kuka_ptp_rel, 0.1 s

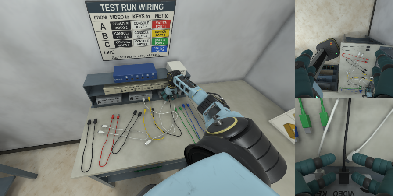R joints 28 53 -17 62 54 -86 -75, 475 -543 46, 3 -1 -100, 46 89 0, 24, tips 19 -20 109, 19 20 109, -19 21 109, -19 -21 109. L joints 148 17 -146 41 -33 115 -17, 501 276 574, 0 0 -100, 91 -43 0, 112, tips 19 66 131, 19 -66 131, -19 -66 131, -19 66 131. Torso joints 765. Base. Head -38 45. Camera 118 -52 647, 56 -44 -71, -62 -79 0

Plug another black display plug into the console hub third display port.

R: PTP_REL {A1 -4.00, A2 1.87, A3 1.87, A4 5.10, A5 1.61, A6 -0.56, A7 2.63}
R: GRIP(26.1)
